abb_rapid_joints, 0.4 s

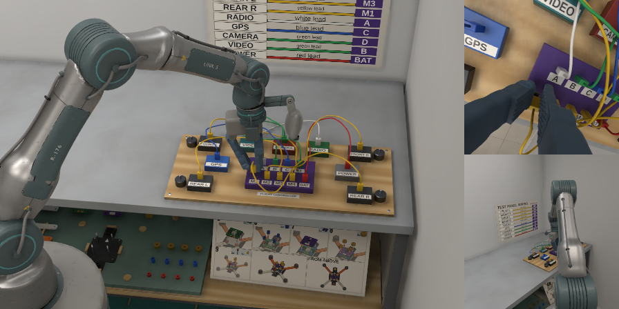R joints 69 35 90 -8 55 129, 223 -567 835, -10 -4 -99, -23 -97 7, 11. Torso joints 27. Base. Camera -1012 -236 1964, 74 -16 -65, -24 -97 -3
MoveAbsJ [68.5,34.8,89.7,-7.9,55.4,129.5], vmax, fine, tool0;
g_MoveTo 10.7;
Set_torso [26.5];
Set_base [0.0,0.0,0.0];

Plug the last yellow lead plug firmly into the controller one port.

MoveAbsJ [69.1,35.4,90.4,-7.4,53.7,129.3], vmax, fine, tool0;
g_MoveTo 0.0;
Set_base [0.0,0.1,0.0];
